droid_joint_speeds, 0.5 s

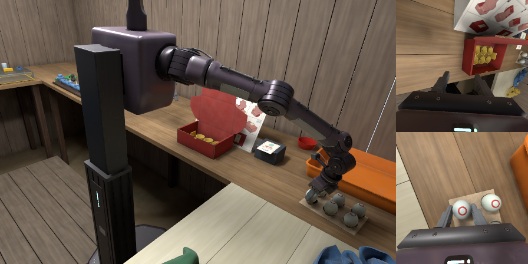R joints 66 68 -115 37 -45 49 1, 394 -643 48, 17 30 -94, 95 -30 8, 44. L joints 74 69 -83 106 -66 16 128, 447 214 199, 0 -50 -87, 1 -87 50, 60. Torso joints 817. Base. Camera -550 -802 698, 70 57 -44, 65 -76 6

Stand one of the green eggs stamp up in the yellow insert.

[0.57, 0.62, 0.26, 1.28, -0.48, -0.82, 0.25, 0.64, 0.00, -0.01, 0.00, -0.01, 0.00, 0.00, 0.00, 0.45, -0.001, 0.000, 0.000, 0.000]
